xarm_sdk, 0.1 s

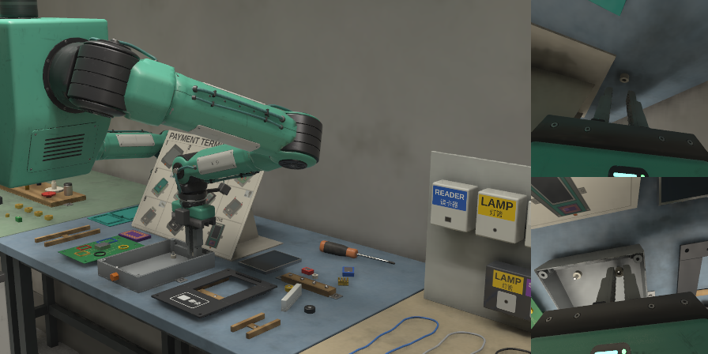R 452 -31 41, 1 0 -100, 0 -100 0, 13. L 754 306 36, 13 -57 -81, 97 24 0, 23. Base. Camera -654 -1344 638, 70 68 -23, 70 -72 0
right.set_servo_cartesian([451.9, -30.8, 40.7, 179.8, -0.5, -0.1])
right.set_gripper_position(98)
left.set_servo_cartesian([754.1, 306.3, 36.1, -179.7, 35.7, 103.8])
left.set_gripper_position(175)
base.move(0.0, 0.0, 0.0)

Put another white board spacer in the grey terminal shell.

right.set_servo_cartesian([450.5, -30.2, 39.9, 179.8, -0.5, -0.1])
right.set_gripper_position(0)
left.set_servo_cartesian([754.7, 308.1, 34.9, -179.8, 35.7, 103.7])
